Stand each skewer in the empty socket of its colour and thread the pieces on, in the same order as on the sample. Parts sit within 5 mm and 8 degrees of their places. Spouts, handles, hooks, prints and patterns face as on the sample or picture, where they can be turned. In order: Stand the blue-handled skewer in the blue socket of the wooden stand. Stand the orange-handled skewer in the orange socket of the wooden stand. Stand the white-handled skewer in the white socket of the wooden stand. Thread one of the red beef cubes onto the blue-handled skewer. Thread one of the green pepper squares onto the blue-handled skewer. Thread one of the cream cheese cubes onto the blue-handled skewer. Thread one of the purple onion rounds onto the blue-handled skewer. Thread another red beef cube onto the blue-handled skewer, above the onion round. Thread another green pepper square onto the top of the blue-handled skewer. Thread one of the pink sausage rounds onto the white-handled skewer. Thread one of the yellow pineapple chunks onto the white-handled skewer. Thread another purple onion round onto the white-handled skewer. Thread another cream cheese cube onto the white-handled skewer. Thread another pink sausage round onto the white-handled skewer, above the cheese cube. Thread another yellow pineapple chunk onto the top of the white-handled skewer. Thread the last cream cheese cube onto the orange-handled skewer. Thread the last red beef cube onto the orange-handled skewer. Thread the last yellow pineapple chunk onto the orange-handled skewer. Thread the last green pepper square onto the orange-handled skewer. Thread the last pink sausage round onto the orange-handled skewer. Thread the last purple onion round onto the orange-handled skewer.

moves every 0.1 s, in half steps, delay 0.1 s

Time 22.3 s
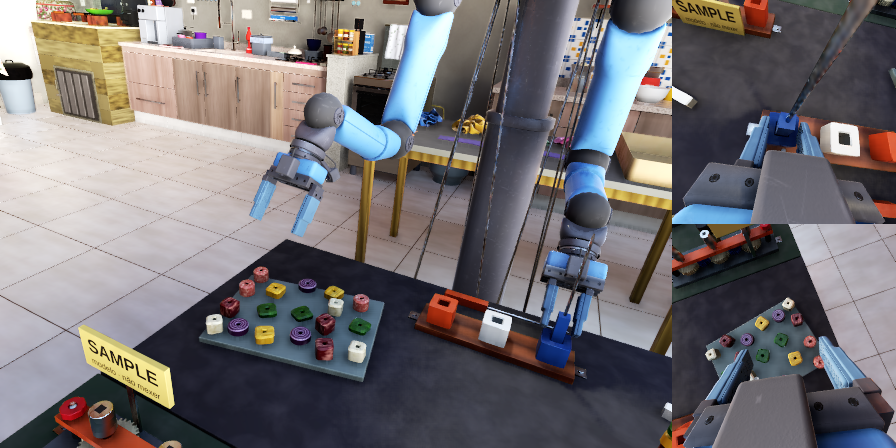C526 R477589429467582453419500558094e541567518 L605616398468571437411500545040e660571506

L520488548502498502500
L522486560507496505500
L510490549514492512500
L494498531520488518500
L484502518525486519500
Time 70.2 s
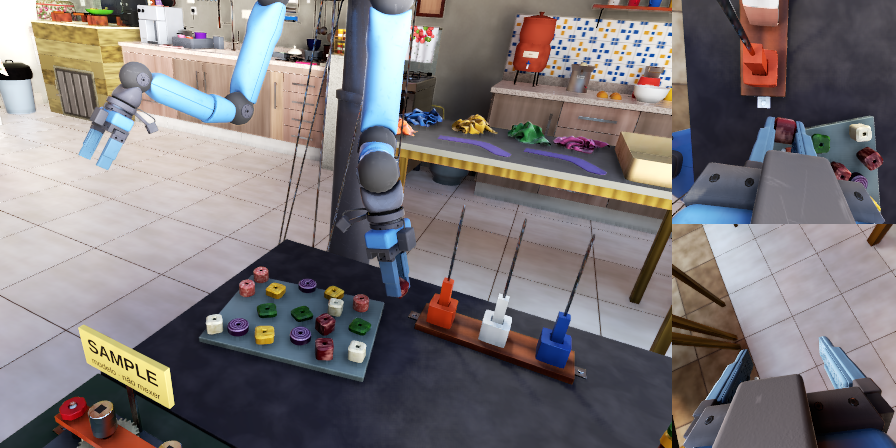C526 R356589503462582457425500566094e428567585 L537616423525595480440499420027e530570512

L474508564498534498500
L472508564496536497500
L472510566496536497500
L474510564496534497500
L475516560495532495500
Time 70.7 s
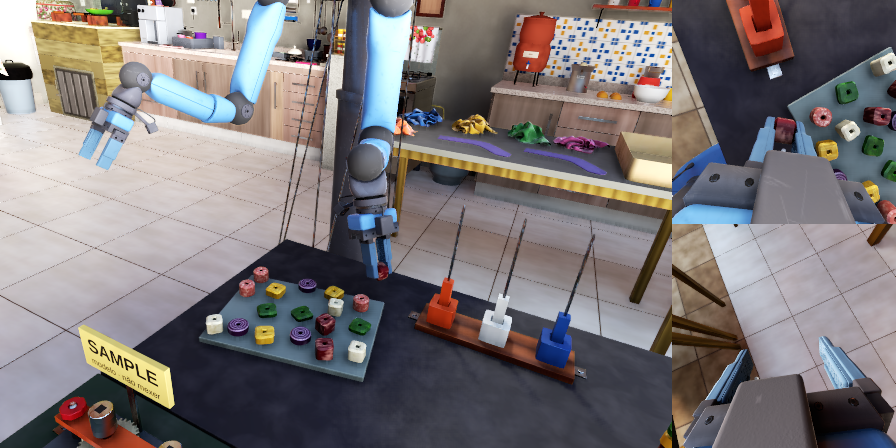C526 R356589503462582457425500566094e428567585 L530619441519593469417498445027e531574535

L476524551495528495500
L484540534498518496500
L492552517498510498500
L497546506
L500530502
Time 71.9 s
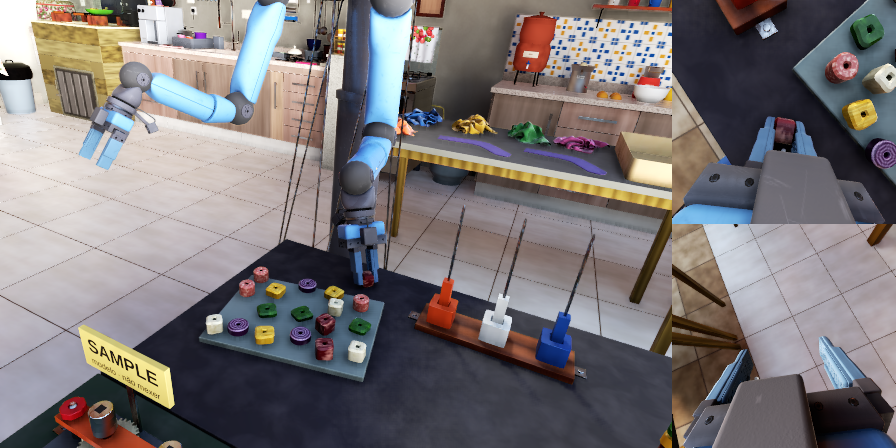C526 R356589503462582457425500566094e428567585 L525631451516591463408500461027e535573551

hold
hold
hold
L500490500
L500474500
L500456500500498502500
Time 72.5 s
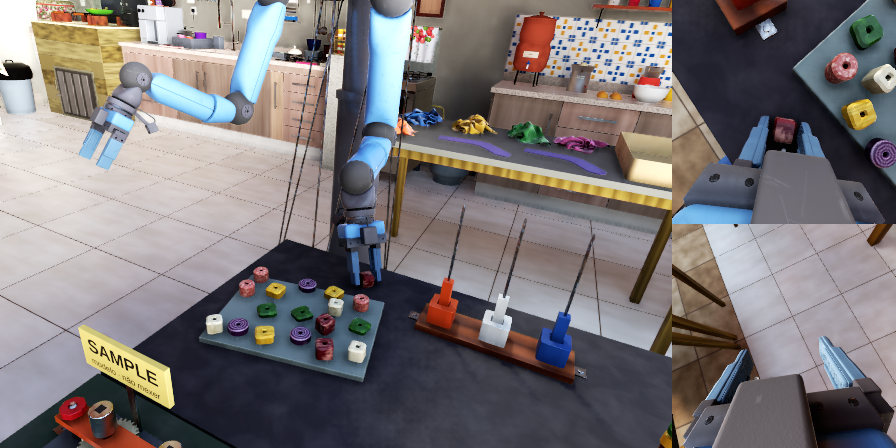C526 R356589503462582457425500566094e428567585 L525631451516591462408500461042e535573551

L500440500501496506500
L500444500500490512500
L500466500498482518500
L500484498499478524500
L500490498500476528500
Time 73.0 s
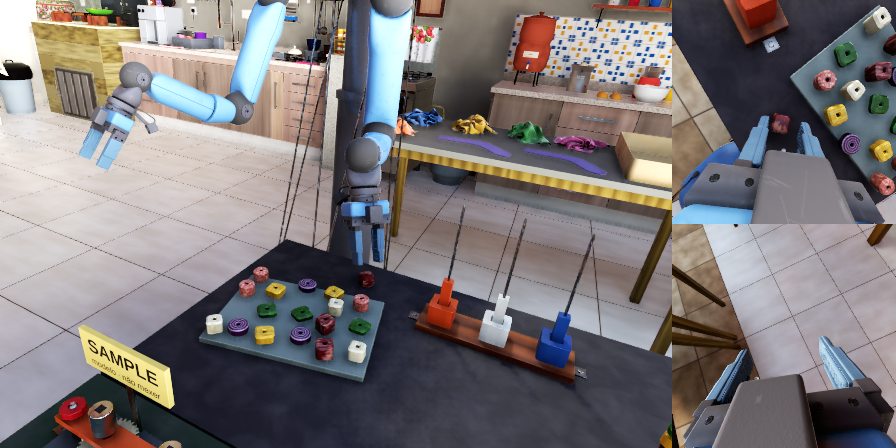C526 R356589503462582457425500566094e428567585 L525618451511592463412492454042e534573551

L500492500500474528500
L498492500501474526500
L498492500502476528500
L500492500502476528500
L500496500504474528500
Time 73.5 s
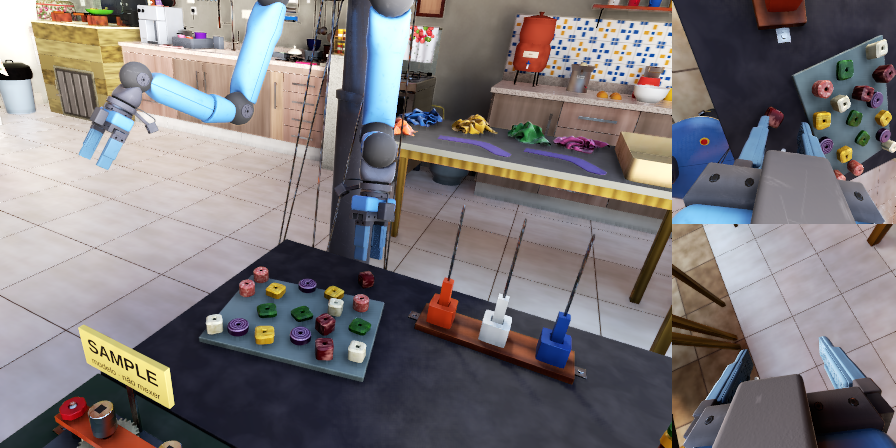C526 R356589503462582457425500566094e428567585 L525616451494593464430471435042e533573551

L498500500506474528500
L500502500508476527500
L500502500507476525500
L498504500507476525500
L498504502508476527500
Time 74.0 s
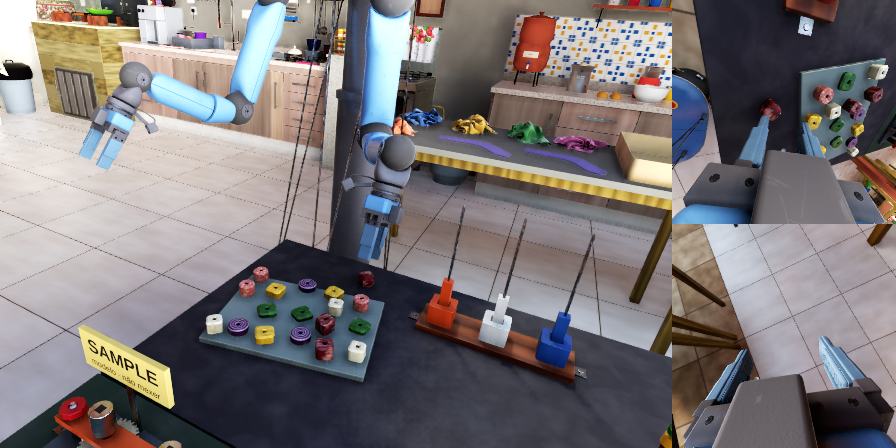C526 R356589503462582457425500566094e428567585 L525616451479592466457460419042e531573549

L500504502510476527500
L500504500510476527500
L500504500511476527500
L500504500511476527500
L500504500513478526500
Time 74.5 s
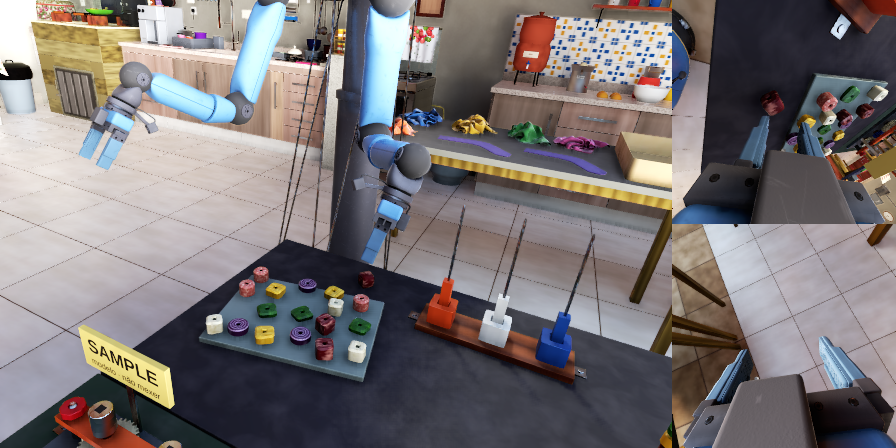C526 R356589503462582457425500566094e428567585 L524617451463587468487461409042e531574548

L500504502513478526500
L500502502513478525500
L500502502515478524500
L500504502517480526500
L500504500517480526500
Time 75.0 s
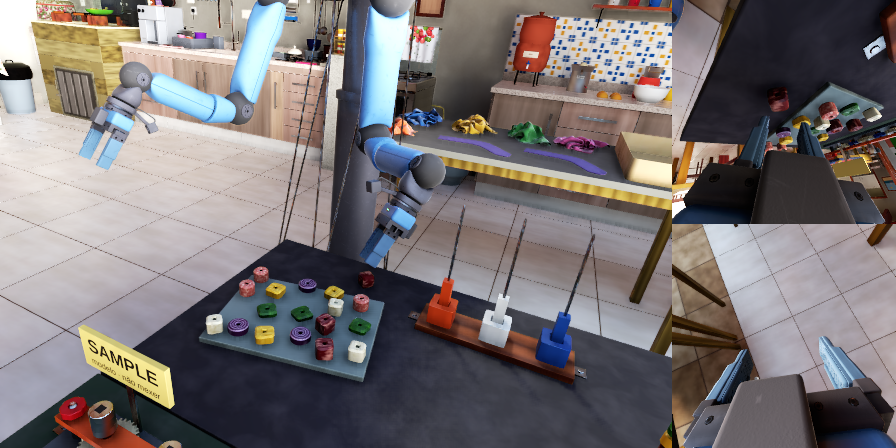C526 R356589503462582457425500566094e428567585 L524618451449581470516474405042e530574545

L500504500517480524500
L500502502517482524500
L500500502515484520500
L500500500512488515500
L498502500507494509500
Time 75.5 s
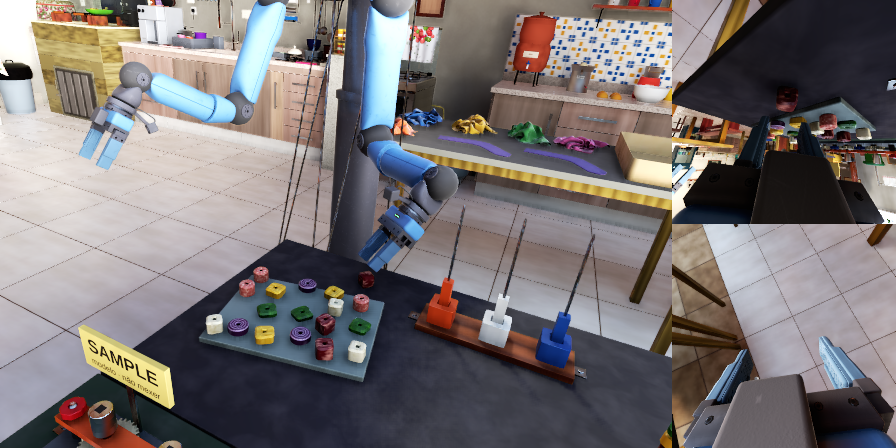C526 R356589503462582457425500566094e428567585 L524619452437572472536496407042e531574542

hold
hold
hold
L502514500
L504528499
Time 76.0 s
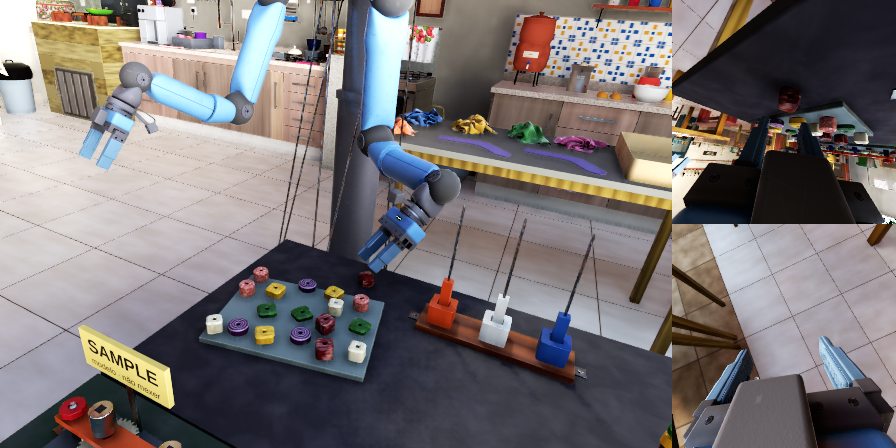C526 R356589503462582457425500566094e428567585 L524619451435571473539500408042e532574541

L502538500
L502542500
L500536500
L500526500
hold
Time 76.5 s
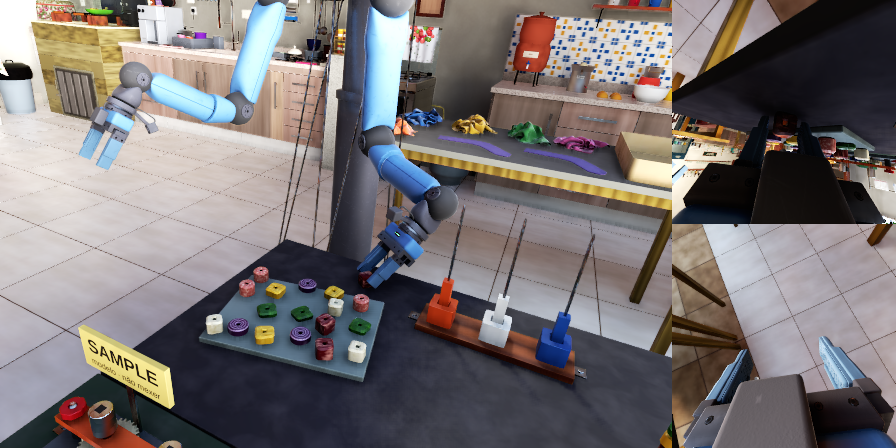C526 R356589503462582457425500566094e428567585 L524629451434570473539500408042e532574540

hold
L500500500500500500485
hold
hold
hold
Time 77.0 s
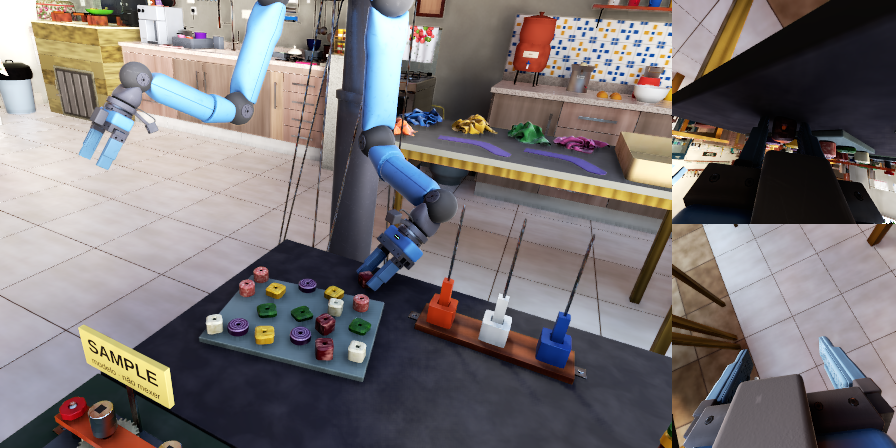C526 R356589503462582457425500566094e428567585 L524631451435571473539500408042e532574540

hold
hold
hold
L500500502500500500497
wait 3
L500482500
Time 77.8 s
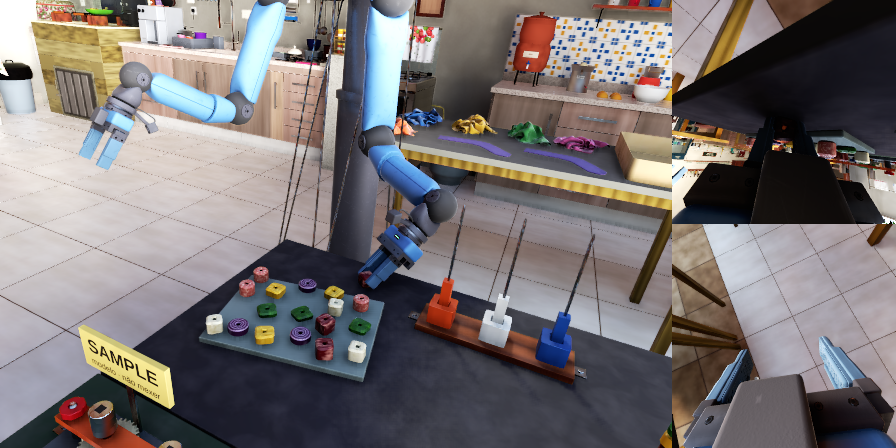C526 R356589503462582457425500566094e428567585 L525631452435571473539500408028e532574540

L502460498
L507436495496504497500
L515422492489508493500
L526434487483514490500
L536454481476520489500
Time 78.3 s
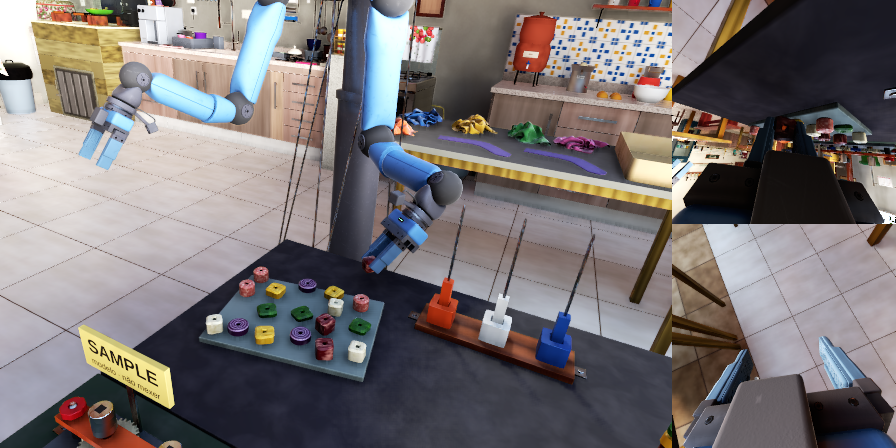C526 R356589503462582457425500566094e428567585 L526618451436571472536496407028e532574540

L542464479474522485500
L542468479474522485500
L542470479476522485500
L542468481476522483500
L542468481474522483500
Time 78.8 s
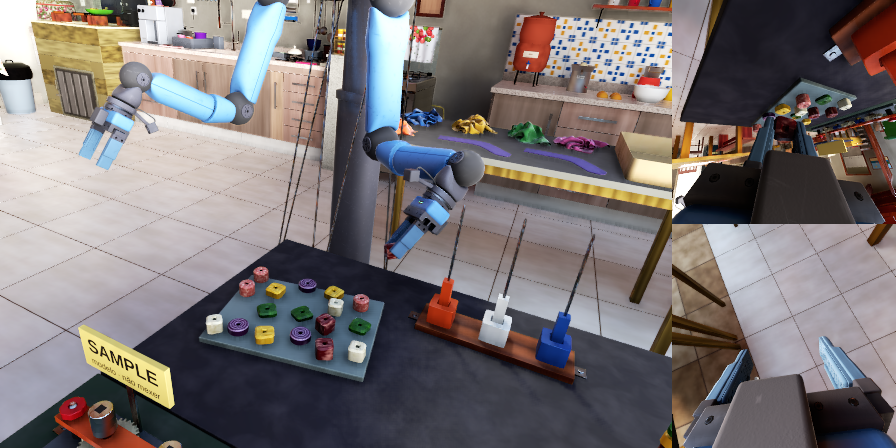C526 R356589503462582457425500566094e428567585 L537607445439572468515470406028e535574534

L542468481476522483500
L542470479476522483500
L542470479476522483500
L540470479478522483500
L542468479477520481500
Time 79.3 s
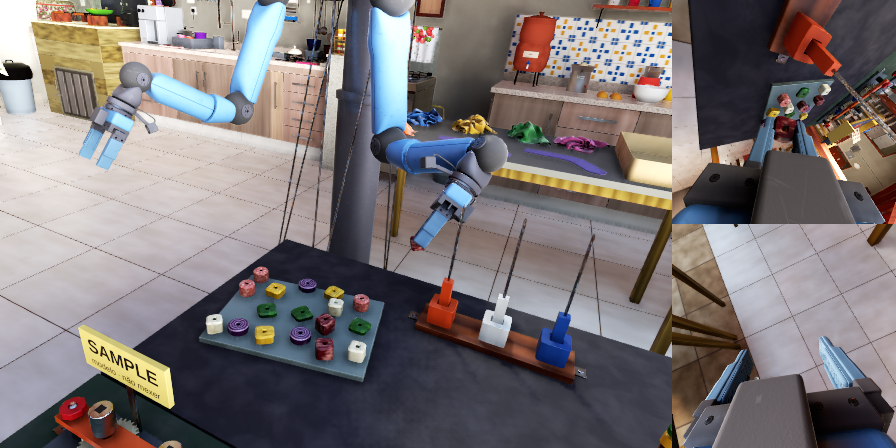C526 R356589503462582457425500566094e428567585 L548599439443573463489448415028e540573527

L542468481477522481500
L540468481477522481500
L542468479477522481500
L542468479477522481500
L542468481477522481500
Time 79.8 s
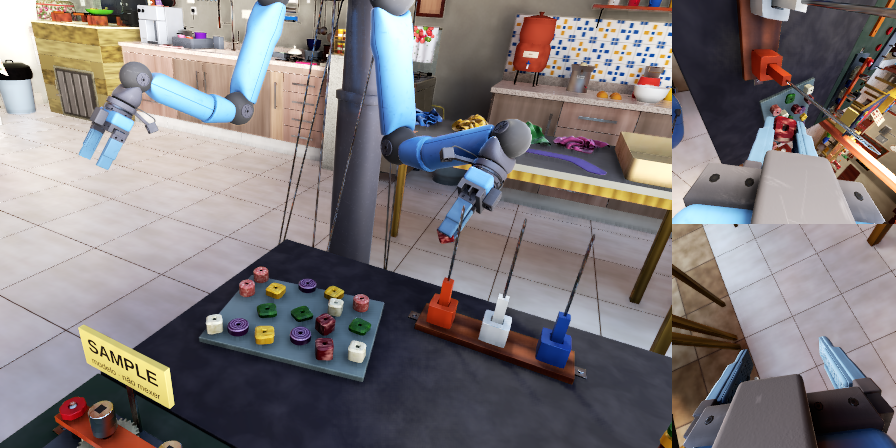C526 R356589503462582457425500566094e428567585 L560590433448574458462436433028e546571520

L542468481477522481500
L540468479479522480500
L542468479479522478500
L542468479479522478500
L542468481479522478500
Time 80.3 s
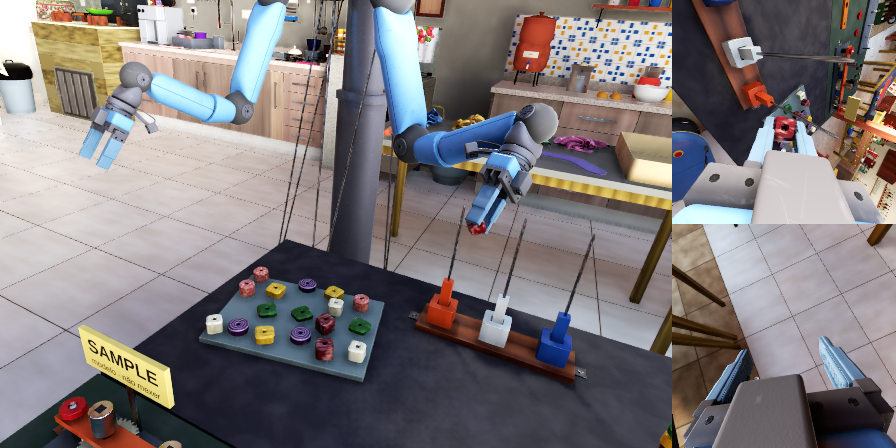C526 R356589503462582457425500566094e428567585 L571582427452574453438434458028e553568513

L542468481479522478500
L542468481481522478500
L540468479481522476500
L542468479481522476500
L542468481481520478500
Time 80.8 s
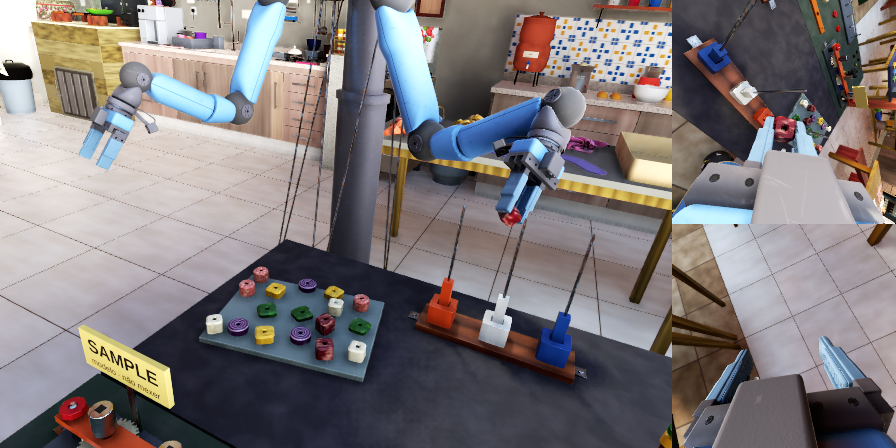C526 R356589503462582457425500566094e428567585 L582573421457574448419443486028e560563507

L542468481481520478500
L540468479481522476500
L539470477483522474500
L539474475483522476500
L536478469483522476500
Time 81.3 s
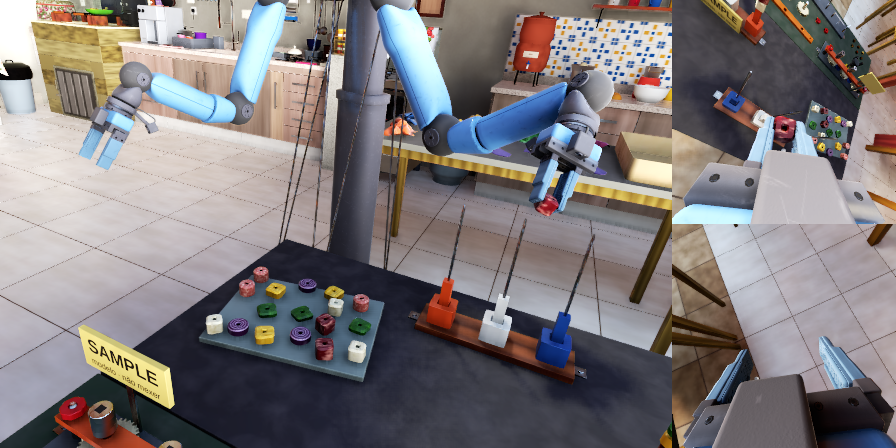C526 R356589503462582457425500566094e428567585 L594564415462573443408463513028e568557501

L533484461483520476500
L528490454483520474500
L524498449483520474500
L521502447485520476500
L515502458490514481500
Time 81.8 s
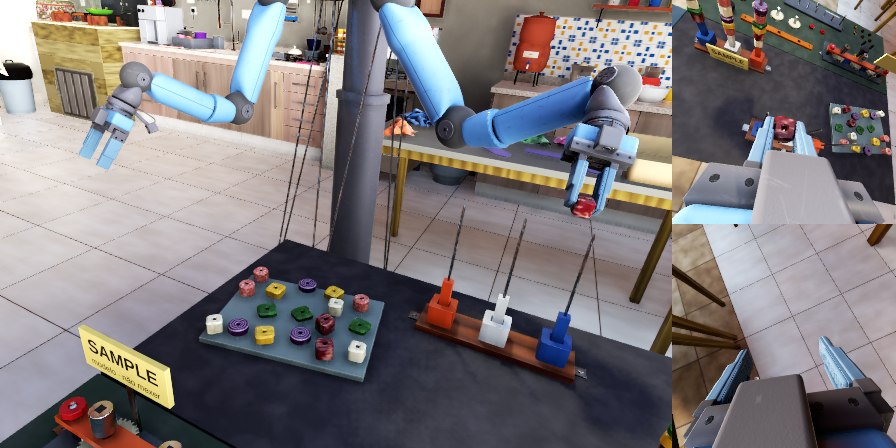C526 R356589503462582457425500566094e428567585 L602561404467572439408489537028e573551495

L509502473493508489500
L504502487495504495500
hold
hold
L500510498
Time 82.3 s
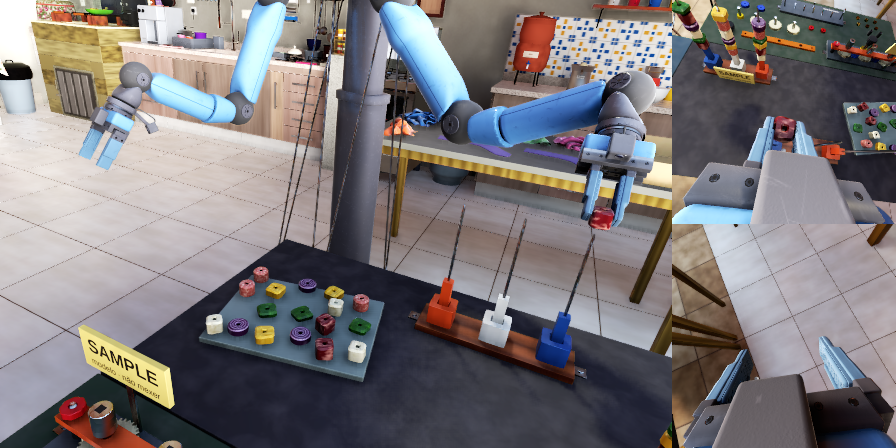C526 R356589503462582457425500566094e428567585 L604562397469571437410500545028e574548491

L499522496
L498528498
L498532500
L500544500
L500564502
